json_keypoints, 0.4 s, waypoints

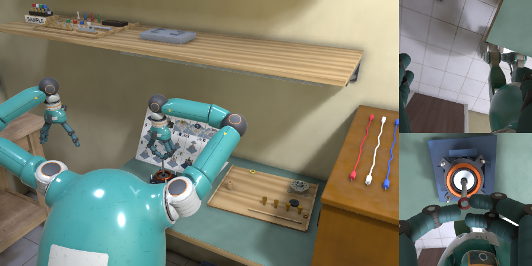R 381 -66 1037, 0 -2 -100, -29 -96 2, 6, tips 0 -14 129, 12 12 131, -12 6 129. L 320 341 1095, 0 0 -100, 0 -100 0, 126, tips 0 75 145, 12 -74 147, -12 -74 147. Camera -834 -500 1815, 86 20 -46, 22 -98 0
{"right": {"points": [381.1, -64.4, 1156.5, 384.9, -54.0, 1036.3, 377.5, -78.7, 1036.7], "thumb": [0.0, -14.0, 129.3], "index": [11.5, 11.7, 131.4], "middle": [-11.5, 6.2, 128.9]}, "left": {"points": [319.7, 341.3, 1214.6, 319.6, 268.3, 1094.6, 319.6, 414.4, 1094.6], "thumb": [0.0, 75.1, 145.4], "index": [11.5, -74.0, 146.6], "middle": [-11.5, -74.0, 146.5]}}

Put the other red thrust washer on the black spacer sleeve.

{"right": {"points": [381.2, -64.3, 1149.3, 384.1, -56.6, 1029.2, 378.4, -75.8, 1029.5], "thumb": [0.0, -11.6, 127.8], "index": [11.5, 7.7, 129.4], "middle": [-11.5, 7.0, 129.4]}, "left": {"points": [319.8, 341.6, 1214.7, 319.8, 268.5, 1094.7, 319.8, 414.6, 1094.7]}}
